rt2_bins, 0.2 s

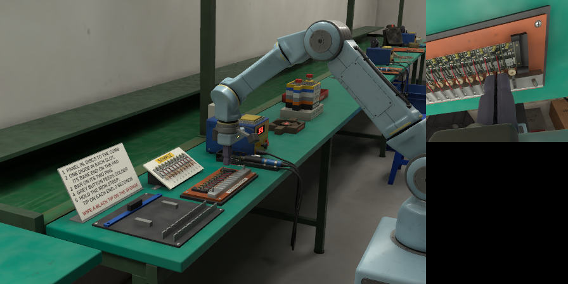R 626 -65 57, 0 0 -100, 0 -100 0, 1. Base. Camera -7 1282 546, 43 -86 -28, -89 -45 1

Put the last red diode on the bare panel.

0 129 118 119 128 127 127 255 128 128 128
